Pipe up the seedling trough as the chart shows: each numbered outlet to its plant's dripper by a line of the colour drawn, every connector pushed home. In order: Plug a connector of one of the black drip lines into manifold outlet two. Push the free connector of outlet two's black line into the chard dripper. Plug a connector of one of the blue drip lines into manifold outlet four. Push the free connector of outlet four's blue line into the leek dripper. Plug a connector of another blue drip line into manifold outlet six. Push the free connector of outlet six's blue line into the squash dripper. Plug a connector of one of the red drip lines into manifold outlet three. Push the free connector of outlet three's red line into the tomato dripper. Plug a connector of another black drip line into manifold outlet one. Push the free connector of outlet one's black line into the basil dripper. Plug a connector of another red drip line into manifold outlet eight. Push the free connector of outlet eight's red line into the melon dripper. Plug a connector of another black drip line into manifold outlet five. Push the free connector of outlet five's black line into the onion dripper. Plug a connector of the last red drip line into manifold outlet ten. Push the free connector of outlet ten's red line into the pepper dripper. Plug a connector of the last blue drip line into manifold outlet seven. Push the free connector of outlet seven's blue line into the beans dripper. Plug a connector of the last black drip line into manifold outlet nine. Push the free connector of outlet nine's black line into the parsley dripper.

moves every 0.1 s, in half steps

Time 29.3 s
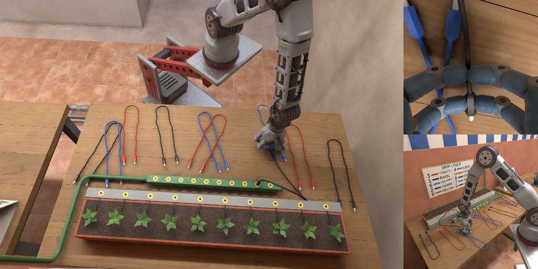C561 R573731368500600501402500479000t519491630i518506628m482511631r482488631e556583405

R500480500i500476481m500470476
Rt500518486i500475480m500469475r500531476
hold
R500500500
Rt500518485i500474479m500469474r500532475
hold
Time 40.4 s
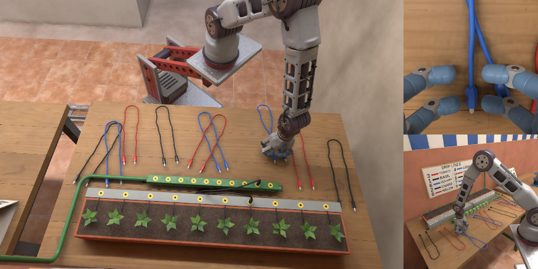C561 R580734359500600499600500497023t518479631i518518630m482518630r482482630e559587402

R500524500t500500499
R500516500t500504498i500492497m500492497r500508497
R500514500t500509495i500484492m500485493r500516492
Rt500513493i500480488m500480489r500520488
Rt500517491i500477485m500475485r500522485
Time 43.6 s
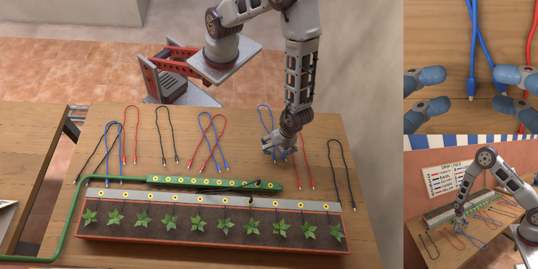C561 R580727359500600499600500497044t518470631i518530630m482530631r482470631e558583405

Ri500499500
R500496500m500499500r500501500
R500496500t500501500
R500496500
R500498500t500501500i500499500m500499500r500501500
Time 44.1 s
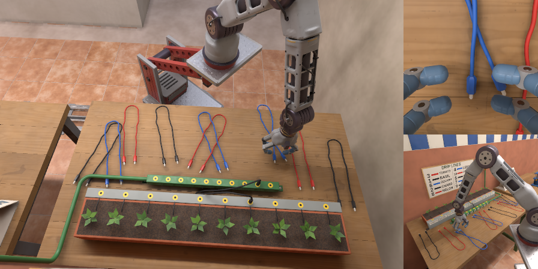C561 R580726359500600499600500497042t518471631i518529630m482529631r482471630e558583406

hold
hold
hold
R498500505509502505500
R493504510518504510500
R492508512529506515500
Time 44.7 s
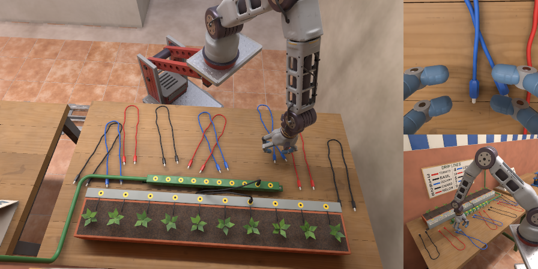C561 R579726360496600507600505496041t518472631i518528630m482528631r482472630e558584405

R492512512535506519500
R494518511530506517500
R493526510518504511500
R493526510509502505500
R496522506
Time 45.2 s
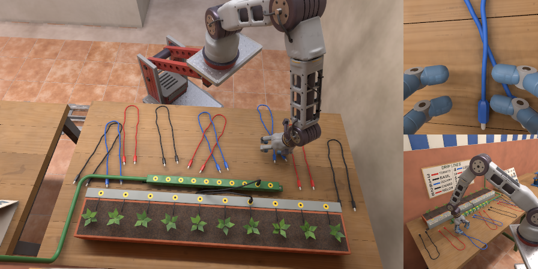C561 R577732364486596525599516494041t518472631i518528630m482528631r482472630e562593398

R498514505
R501512502
R509506500
R520506500
R529504500
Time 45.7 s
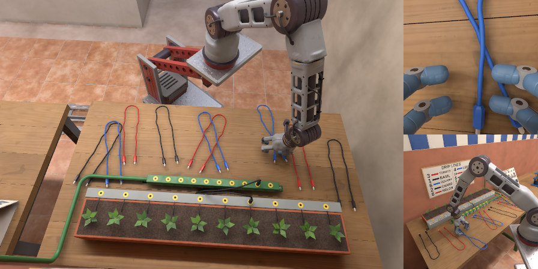C561 R579733364487596525599515494041t518472631i518528630m482527630r482472630e563594397

R528500498
R516486497
R502470495497498499500m500502501
R490458487482498490500
R486458480469498481500
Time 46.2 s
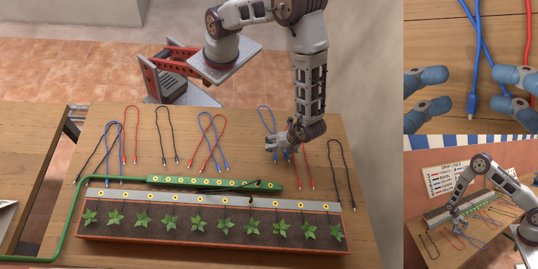C561 R581727362490598518599511494041t518472631i518528630m482528631r482472630e563591400

R486464480464498479500
R493476484470498483500
R497488493482498490500m500500499
hold
hold
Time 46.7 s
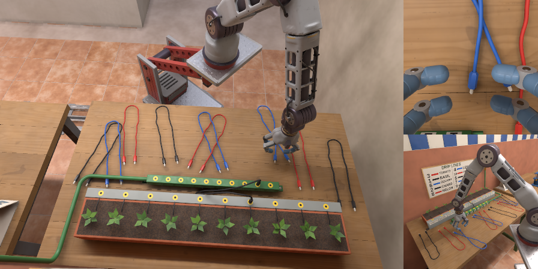C561 R580723358500600500600500494041t518472631i518528630m482528630r482472630e557581407

R503510501500506500500t500502499i500499500m500498500r500502500
R506522499498512501500t500505499i500495500m500495500r500505500
R509538500498518501500t500509499i500492500m500492500r500508500
R509546500498520501500t500509500i500495500m500495500r500505500
R504546500498514501500t500501500i500495500m500495500r500505500
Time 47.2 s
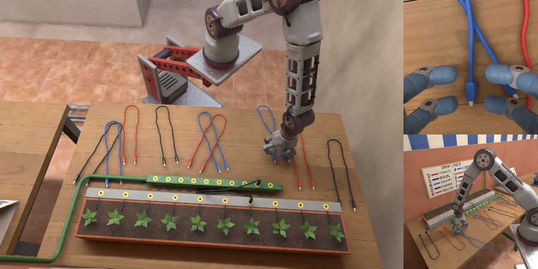C561 R582731359499600499598501482025t518481630i518522630m482522630r482478630e560585404

R502538499t500499500i500495500m500496500r500504500
R500530500499502498500t500500501r500504500
R500524500t500503500
R500516500t500501499i500497499m500497499r500503499
R500510500t500506496i500489495m500489495r500511495
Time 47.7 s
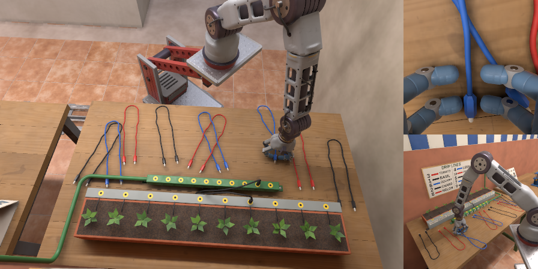C561 R582737358500600499598499480020t518481630i518517629m482517630r482483630e561590400

Rt500511494i500482491m500482491r500518490
R498506501t500511495i500482491m500484491r500517491
Rt500497504i500506505m500504503r500497503
Rt500497503i500502504m500498501r500502501
R498504501t500499502i500500502m500497500r500503500
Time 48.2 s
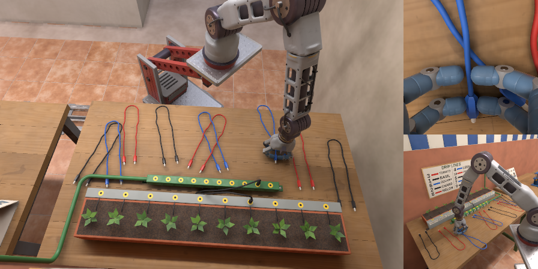C561 R582737358500600498598499480006t518486629i518508627m482514628r482488629e561590400

R498498501i500498501m500495499r500504499
R498490501t500502500m500495500r500505499
R498480501t500502500i500498501
R500470500t500502500i500498500m500495499r500505499
R500466500t500503499i500496499m500493497r500507497
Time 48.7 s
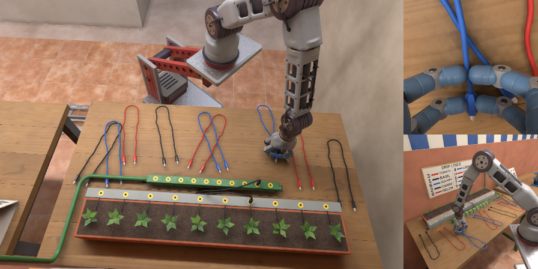C561 R582732358500600498598500480002t518489629i518506628m482512630r482489630e560588402

R500468500t500503499i500496499m500492497r500508497
R500480500t500504499i500495498m500491496r500509496
R500492500t500504498i500494497m500490495r500510495
Rt500505497i500492496m500489494r500512494
Rt500506497m500488494
Ri500491495m500487493r500513493
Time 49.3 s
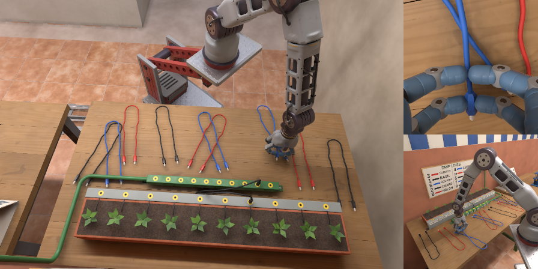C561 R582729358500600499598500480000t518490630i518506629m482511631r482489631e559585404

R500496500t500507496i500490494m500486492r500514492
R495480502t500508495i500488493m500485491r500516491
R489454505501502502500
R479412512501504502500t500509494i500487492m500484490r500517490
R472378515500508500500i500486492m500483490r500518489
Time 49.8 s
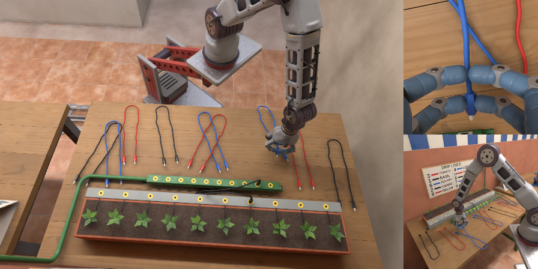C561 R580720359499600499598501479000t518490630i518506629m482511631r482489631e556579410

R467354519500516500500t500510494i500485491m500482489r500519489
R467350519500526500500t500511493i500485490m500481488r500520488
R466348522500538500500i500484489r500521487
R466348522500546500500t500512492i500483489m500479487r500522486
R466350522503550501500t500513491i500482488m500479486r500522485
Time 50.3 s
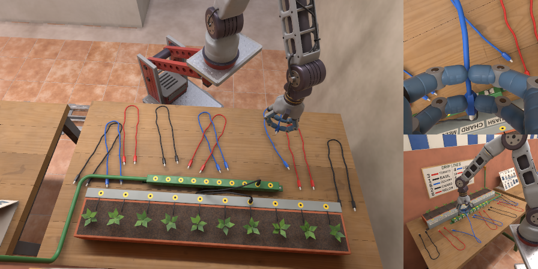C561 R571682365500600498589499455000t518490631i518506630m482511631r482489632e542560435

R463350521503554501500i500481487m500478485r500523484
R460354523500556500500t500514490i500480486m500477484r500524483
R458354524500556500500r500525483
R456356524500556500500t500515489i500479485m500476483r500525482
R454358523502558499500i500478484m500475482r500526481
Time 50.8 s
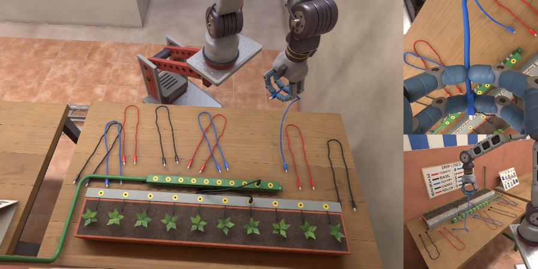C561 R561644370499600498558499419000t518490631i518506630m482511631r482489632e530553457

R450360525502560499500t500516488i500478483m500474481r500527480
R447368524503562501500i500477483
R448394521501560502500t500517487i500476482m500473480r500528479
R449432514500556500500i500476481m500472479r500529478
R460486505500544500500t500518486i500475480m500472478r500530477
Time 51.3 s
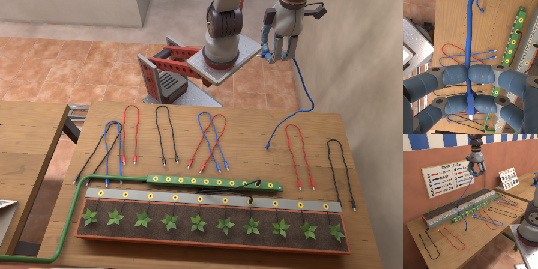C561 R548615376499600498510498401000t518491631i518506630m482511632r482489632e525551470

R472536497500530500500i500474479m500471477r500530476
R484594485501522502500t500519485m500471476r500531475
R489634476500520500500i500473478m500470476
R495656465500518500500t500520484i500473477m500469475r500532474
R495656460500518500500i500472476m500469474r500532473
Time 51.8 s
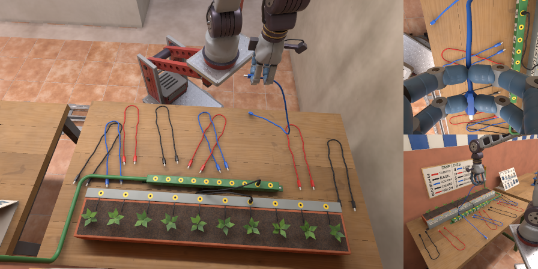C561 R544639372498600499488499401000t518491631i518506630m482511632r482489632e527552463

R495652452500522500500
R494646443497530497500t500520483
R492628433481544493500
R486608427465556485500
R482582427449566479500
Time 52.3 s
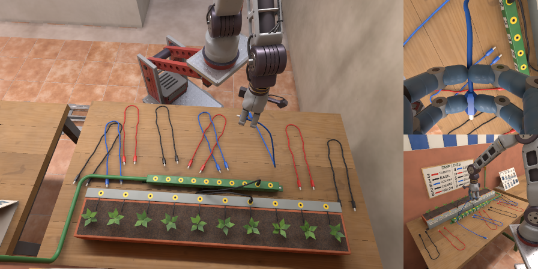C561 R542674357501599489457491410000t518491631i518506630m482511632r482489632e529556442

R480568428440570475500
R482550436436566470500
R481544438436560466500
R480536443436554466500
R483538444435550464500
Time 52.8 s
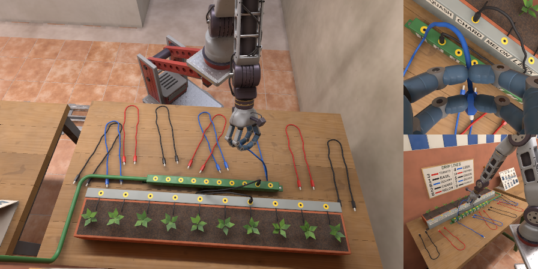C561 R537687339505579439413473458000t518491631i518506630m482510632r482489632e528560433

R485536448435544464500
R486538451436536466500
R488540455435530468500r500532473
R489544457434524471500
R490552458435518473500
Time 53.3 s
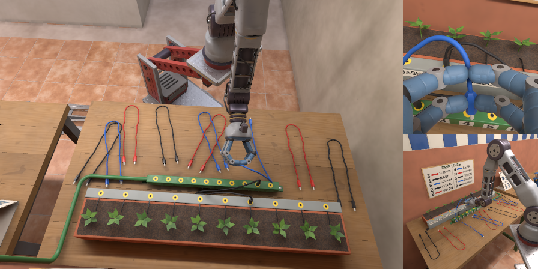C561 R533696327498535406401490498000t518491631i518506630m482510632r482489632e532580401

R492560468438512480500
R495568476443508486500
R499560487462504493500
R501548493
R501524497494500501500
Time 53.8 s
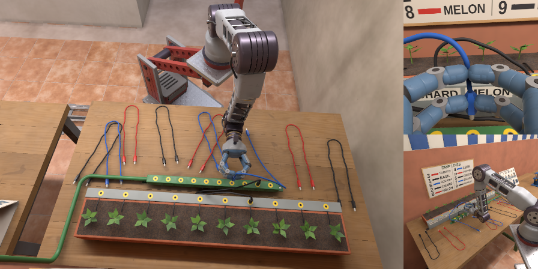C561 R531709322494499400400502506000t518491632i518505630m482511632r482489632e536615377

hold
R500502500498500501500
hold
hold
hold
hold
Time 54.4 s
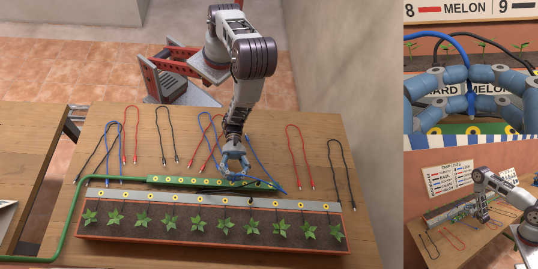C561 R532711322494498400400501506000t518491632i518505630m482511632r482489632e536617376

Rm500468473
hold
hold
hold
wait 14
R499506503
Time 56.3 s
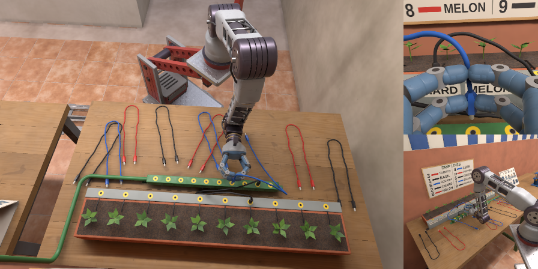C561 R532711322494498400400502506000t518491632i518505630m482511632r482489632e536617376

R499514507
R499518507497500499500
R501518506
R501514502
R499510498
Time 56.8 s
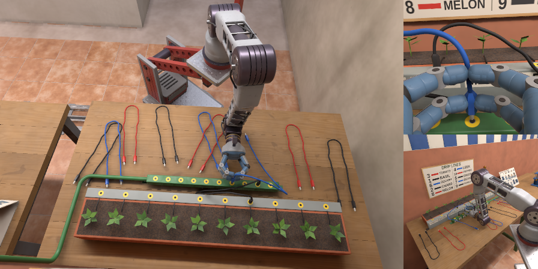C561 R532715323494497400400502506000t518491632i518505630m482511632r482489632e537622374

R498508496
R498510496
R501510497
R500512500
R500516500
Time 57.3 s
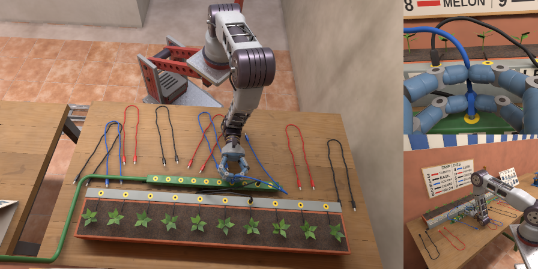C561 R531717323494496400400502506000t518491632i518505630m482511632r482489632e537624373

R500520500
R501522502
R501524502
R501520502
hold
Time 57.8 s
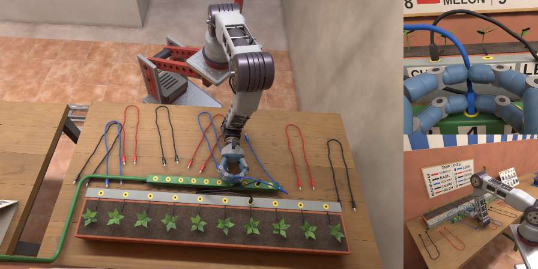C561 R531719323494496400400502506000t518491632i518505630m482511632r482489632e537627372

R501510502
R500502500
R500500500
R500498500
hold
hold
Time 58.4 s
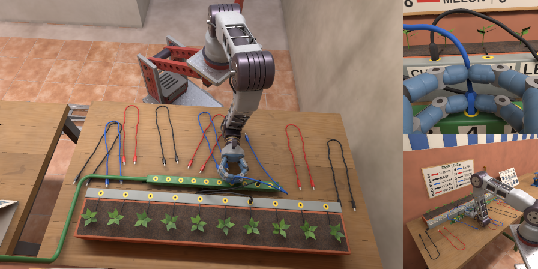C561 R531719323494497400400502506000t518491632i518505630m482511632r482489632e537626373

Rt500519485i500475479m500471476r500530476
Rt500510491i500487490m500483487r500518487
Rt500498497i500504498m500498496r500502496
Rt500494498i500510500m500505498r500495498
Rt501493499i500511501
Rt500495501m500505500r500495500
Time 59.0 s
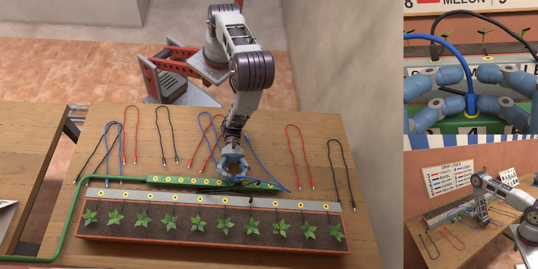C561 R531719322494496400400502506014t518484630i518514630m482515630r482485630e537626373

Rt500499501i500503501m500502500r500498500
hold
R500500504
R501500511
R501500522t500497500i500503500m500503500r500497500
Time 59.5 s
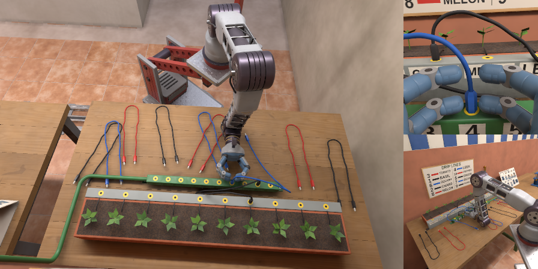C561 R532719324494497400400502506016t518484631i518516631m482516630r482484630e537626373

R501498530t500496500i500504500m500504500r500496500
R502490532509500500500t500497500i500503500m500503500r500497500
R506478528523498498500t500495500i500505500m500505500r500495500
R512460525538496496500t500493500i500507500m500507500r500493500
R521448528548494494500t500492500i500508500m500508500r500492500
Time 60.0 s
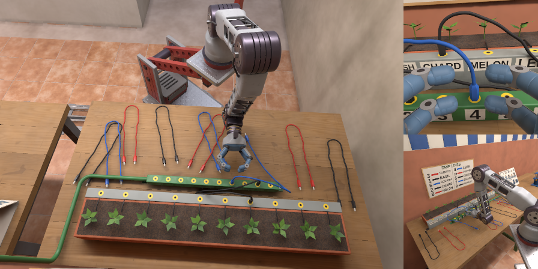C561 R533714331496515401400503504031t518476631i518523631m482523630r482477630e538614378

R528440531554492493500
R535444539558490493500
R539448546561488494500
R543460555565486497500
R543476566568484500500
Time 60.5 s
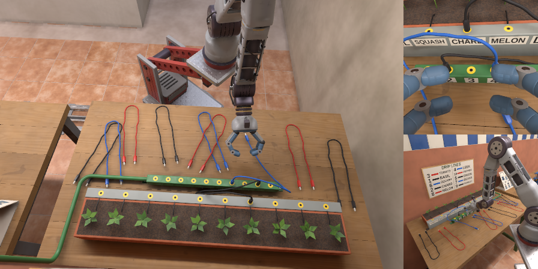C561 R543702343506561421400507497040t518472631i518528631m482528630r482472630e536574409

R542496573571484505500
R538512577572482509500
R533528577571482511500
R530540574571482516500
R526550565567484518500
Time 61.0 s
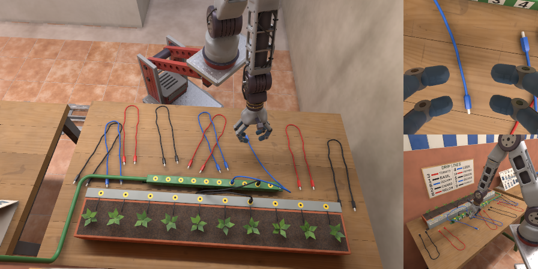C561 R552709364507596471401503486040t518472631i518528631m482528630r482472630e536564425

R521554554560486516500
R515552537545490512500
R508544518528494509500
R503528507515498504500
R500514500
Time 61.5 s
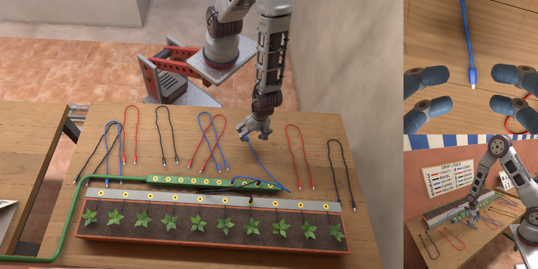C561 R554719371500600500402500480040t518472631i518528631m482528630r482472630e542571414

R498504501
hold
hold
R499514498500498500500t500506500i500496500m500497500r500503500
R499530498t500507500i500493500m500493500r500507500
R498550496501496502500i500495500m500490500r500510500
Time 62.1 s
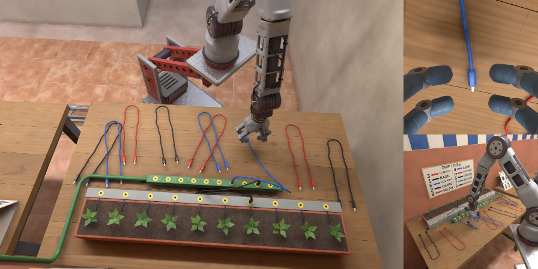C561 R554722371500600501402500479032t518477631i518525631m482525630r482475630e543573411

R498560496501494502500i500495500m500495500r500505500
R499562498i500495500m500496500r500505500
R498550501t500501500m500498500r500502500
R498534501t500502500
R500524500t500500499i500497499m500497499r500503499
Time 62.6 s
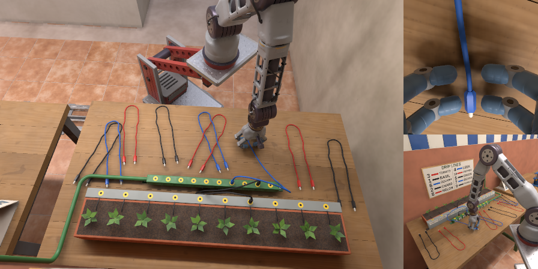C561 R554735371499600501403499477022t518480631i518518631m482518630r482482630e545582401

R500516500t500506497i500489495m500489495r500511495
R500512500t500502500i500500501m500500501r500500501
Rt500503500i500497499m500497499r500503499
R500504500t500499503i500506503m500505503r500495503
Rt500501502i500499502m500502502r500498502
Rt500503502i500497502
